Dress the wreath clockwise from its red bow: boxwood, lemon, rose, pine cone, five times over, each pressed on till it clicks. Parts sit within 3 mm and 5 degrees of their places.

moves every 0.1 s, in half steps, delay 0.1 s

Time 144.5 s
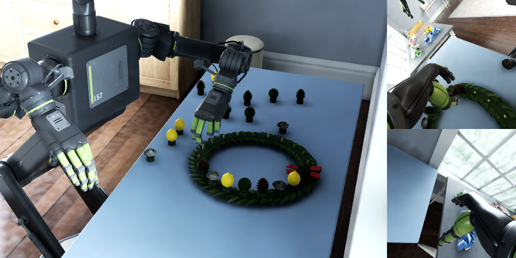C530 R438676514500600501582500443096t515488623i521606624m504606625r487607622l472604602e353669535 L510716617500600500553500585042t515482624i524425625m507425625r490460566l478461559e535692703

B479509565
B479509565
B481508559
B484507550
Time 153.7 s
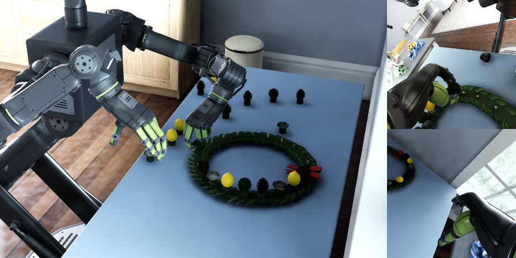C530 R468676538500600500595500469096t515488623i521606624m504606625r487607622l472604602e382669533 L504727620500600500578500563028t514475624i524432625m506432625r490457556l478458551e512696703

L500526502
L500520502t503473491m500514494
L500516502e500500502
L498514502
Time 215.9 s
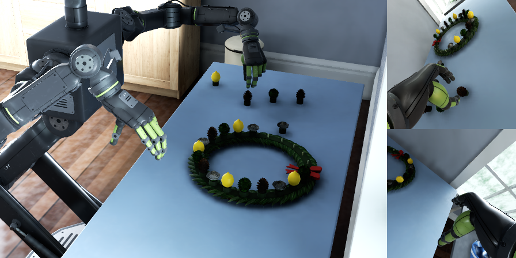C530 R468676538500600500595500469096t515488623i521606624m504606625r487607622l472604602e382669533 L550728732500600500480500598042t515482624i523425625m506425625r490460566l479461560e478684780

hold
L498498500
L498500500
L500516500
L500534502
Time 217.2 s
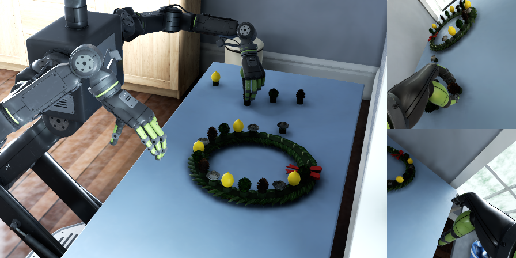C530 R468676538500600500595500469096t515488623i521606624m504606625r487607622l472604602e382669533 L549741732500600500480500598030t515477624i523432625m506432625r490460567l479461560e478688780

Lt501484496i499506498m499506497r500500497l500500498
L500498500t502473492i499510497m499511496l501500497
L500488500t503472491i499512496m500512495r500500497
L498474500i499513496m500513495r500500497l501499497
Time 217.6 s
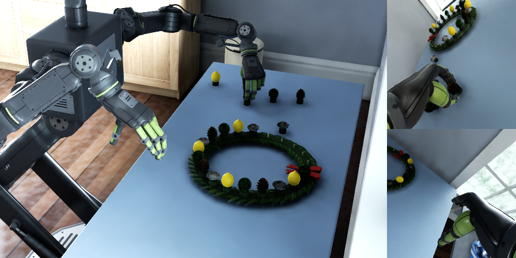C530 R468676538500600500595500469096t515488623i521606624m504606625r487607622l472604602e382669533 L549741732500600500480500598027t515475624i523433625m506433625r490460564l479461558e478688780

L498464500t502482495i499509498m500510497r500500497
L500462500r500500497l501500498
L500476500r500500497l500500498
Ll500500498
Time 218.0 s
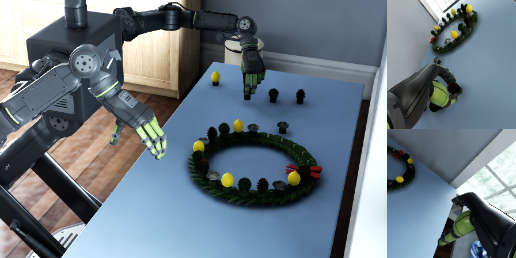C530 R468676538500600500595500469096t515488623i521606624m504606625r487607622l472604602e382669533 L549734732501600500480500598026t515474624i524433625m507433625r490460561l479460555e478686780

Lr500499497l500500498
hold
L498498500l500499498
Lr499499498
L500486498
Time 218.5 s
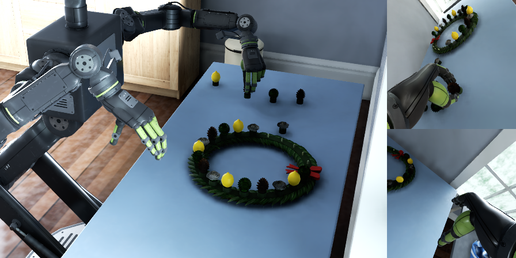C530 R468676538500600500595500469096t515488623i521606624m504606625r487607622l472604602e382669533 L549734732500600500480500598026t515474624i524433625m507433625r490459557l479460552e478686780

L500464496
L502444482t501482495r500498499l500499499
L504432464
L508438434
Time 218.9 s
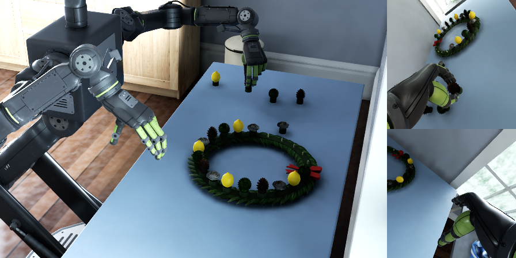C530 R468676538500600500595500469096t515488623i521606624m504606625r487607622l472604602e382669533 L550725729501600499480501598026t515474624i524433625m507433625r490457556l478459551e479685780

L515452404e556510456
L519472384502500502500
L521486378
L521496376
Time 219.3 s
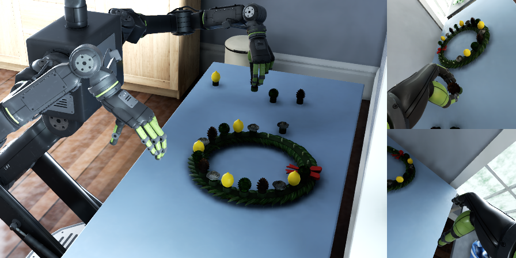C530 R468676538500600500595500469096t515488623i521606624m504606625r487607622l472604602e382669533 L554716707499600500480500598026t515474624i524433625m507433625r490457555l478458551e490687771

L521498376t502481495i498509497
L519500382t502478494i498511497m499512496
L517502392t503475492i498512496m499513495
L513508408t503474491i498513496
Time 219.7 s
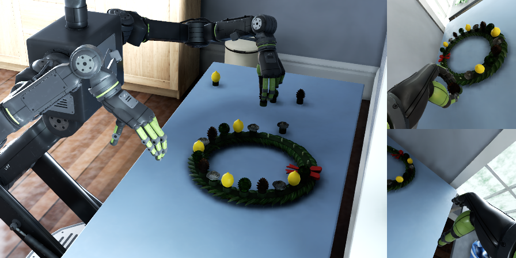C530 R468676538500600500595500469096t515488623i521606624m504606625r487607622l472604602e382669533 L559717680499600500480500598026t515475624i523434625m506433625r490457555l478458551e503691753

L511516428
L506518452t502477493i499511497m500512496
L502520476t501482496i499509498m500509497
L500516494t501482495
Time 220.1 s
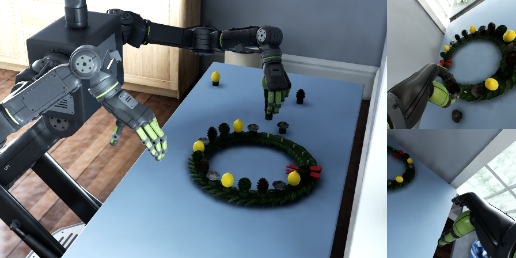C530 R468676537500600500595500469096t515488623i521606624m504606625r487607622l472604602e382669533 L561720666499600500480500598026t515474624i524433625m506433625r490457555l478458551e508693740

L500508500
hold
hold
hold
L500514502
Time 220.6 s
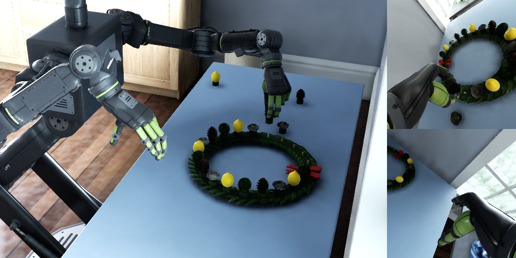C530 R468676538500600500595500469096t515488623i521606624m504606625r487607622l472604602e382669533 L561722665500600500480500598026t515474624i523433625m506433625r490457555l478458551e508694739

L500532502
L500538502
L500534502e496508504
L500528502
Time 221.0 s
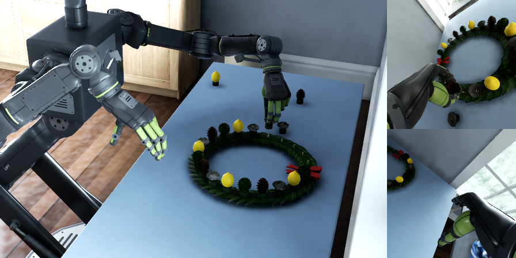C530 R468676538500600500595500469096t515488623i521606624m504606625r487607622l472604602e382669533 L561728665500600500480500598026t515474624i523433625m506433625r490457555l478458551e507697739

L498520502
L498516502
L500512502
L500506500
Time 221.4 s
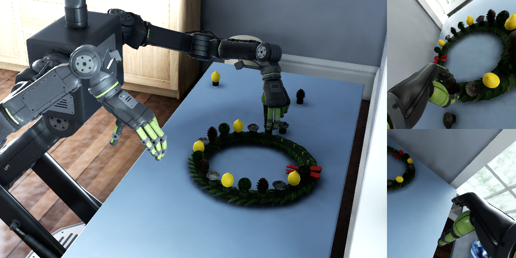C530 R468676538500600500595500469096t515488623i521606624m504606625r487607622l472604602e382669533 L561734665500600500480500598026t515474624i523433625m506433625r490457555l478458551e507698740

L498502502
hold
hold
L498508502t501481494m500510496
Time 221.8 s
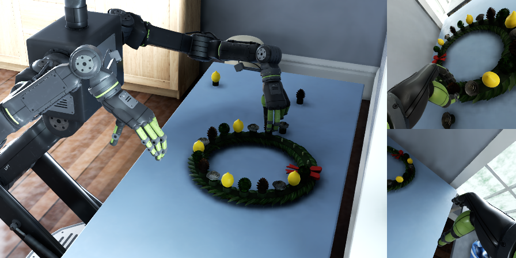C530 R468676538500600500595500469096t515488623i521606624m504606625r487607622l472604602e382669533 L561735665500600500480500598026t515474624i523433625m506433625r490457555l478458551e507699740

L500520502t501480494i499510497m500511496
L500524502t501479494
L500528502t502476492i498511496m500512495
L500528502t502472490i498512496m499513495
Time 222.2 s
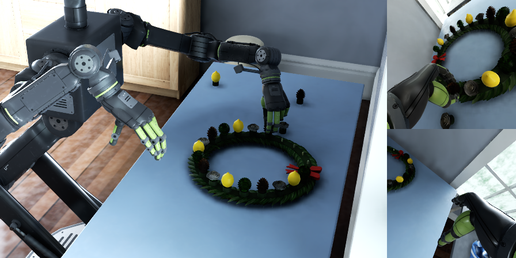C530 R468676538500600500595500469096t515488623i521606624m504606625r487607622l472604602e382669533 L561736665501600499480501598026t515475624i524434625m506434624r490457555l478458551e506700740

Lt503469489i498513496m499514495
hold
hold
L500512504t502476493i499510498m500510497
L500500504t501492498i500503499m500504499
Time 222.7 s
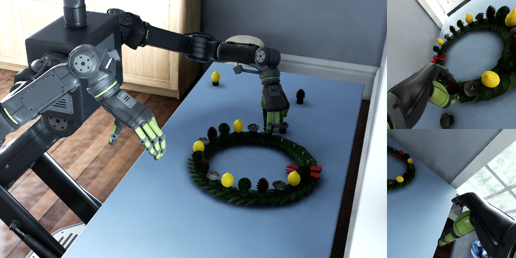C530 R468676538500600500595500469096t515488623i521606624m504606625r487607622l472604602e382669533 L561736665501600499480501598025t515475624i523435624m506434624r490457555l478458551e506700740

L502498504t500501500i500499500m500499500
L500498504t500503500i500497500m500497500
L500490504t499505500i500495500m500495500
L498480504t499505500i500493500m500493500r500502504l500501504
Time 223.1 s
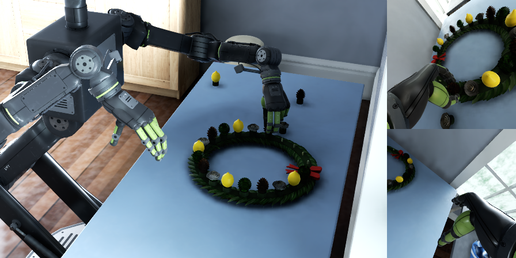C530 R468676538500600500595500469096t515488623i521606624m504606625r487607622l472604602e382669533 L561736665500600500480500598031t516478624i523432625m506432624r490457555l478458551e506700740

L498462502l500501503
L498446506t500501501i500496501m500496501r500502507l501502506
L502436524500496500500l501501503
L508438550500492500500r500500502
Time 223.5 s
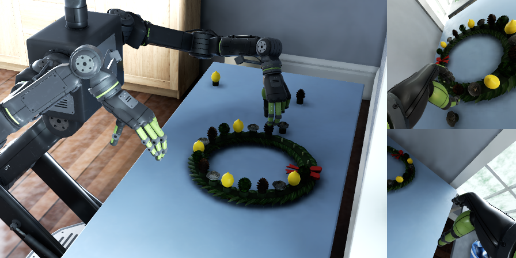C530 R468676538500600500595500469096t515488623i521606624m504606625r487607622l472604602e382669533 L561727666500600500479500598042t515482624i524425625m506425625r490459561l478460555e507697740

L513454582500492500500r500500502l500500502
L515474606500492500500r500500502
L517488616498490500500
L519496618500490500500r500500502l500500502e470486558
